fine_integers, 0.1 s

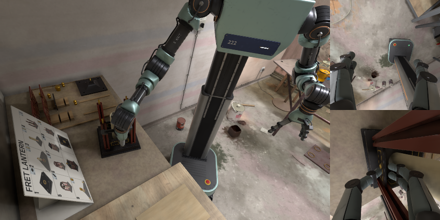R 398 -499 944, -33 -22 -92, -79 -46 39, 13, tips 0 -15 145, 12 15 147, -12 15 147. L 270 286 1055, 0 0 -100, 0 -100 0, 126, tips 0 75 145, 12 -74 147, -12 -74 147. Base. Camera 948 -271 1669, -74 -4 -67, -15 98 11
39800,-49880,94364,24043,-13744,-2554,1320,0,-1541,14499,1151,1495,14699,-1152,1483,14716,26969,28594,105544,-31408,34,37,12610,0,7514,14545,1151,-7407,14654,-1152,-7407,14654,0,0,0

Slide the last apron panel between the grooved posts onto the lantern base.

41774,-48034,97062,24438,-12735,-2341,1669,0,-1689,14579,1151,1660,14698,-1152,1734,14716,26948,28607,105545,-31394,36,46,12610,0,7516,14543,1152,-7410,14652,-1151,-7410,14652,3,-4,1
